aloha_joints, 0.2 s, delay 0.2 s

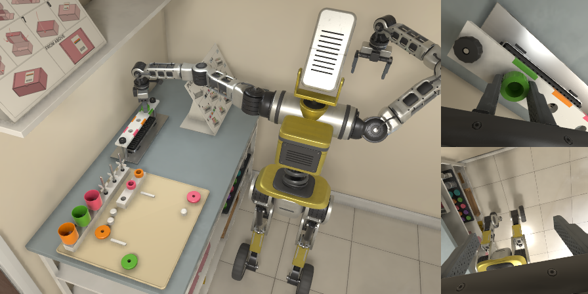R joints 144 40 -112 102 -48 97 -123, 366 -171 415, 0 0 -100, 0 -100 0, 110. L joints 81 60 100 41 -89 -85 -163, 143 774 124, 0 0 -100, -88 -48 0, 36. Torso joints 430. Base. Camera -1074 -34 1250, 68 23 -70, 34 -94 2
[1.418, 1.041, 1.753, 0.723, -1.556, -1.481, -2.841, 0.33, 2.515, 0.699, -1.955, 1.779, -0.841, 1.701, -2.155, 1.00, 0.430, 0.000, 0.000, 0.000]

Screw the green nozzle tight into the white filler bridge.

[1.427, 1.043, 1.757, 0.722, -1.569, -1.476, -2.822, 0.44, 2.515, 0.699, -1.955, 1.778, -0.841, 1.701, -2.155, 1.00, 0.430, 0.000, 0.000, 0.000]
